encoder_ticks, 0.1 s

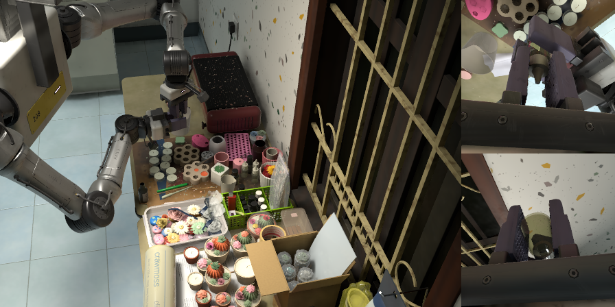R joints 34 -5 -89 95 -51 -64 80, 385 245 202, 85 52 0, -52 85 0, 25. L joints 79 60 -91 132 79 -86 -141, 378 240 242, 0 0 -100, -55 -83 0, 20. Torso joints 127. Base. Camera 792 -1059 1279, -14 73 -67, 98 21 3
2435,1992,1034,3130,1467,1323,2958,25,2949,2725,1013,3548,2949,1072,448,20,127,0,0,2048

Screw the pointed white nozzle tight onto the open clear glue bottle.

2437,1997,1034,3135,1470,1328,2956,41,2947,2725,1011,3547,2945,1072,439,8,127,0,0,2048
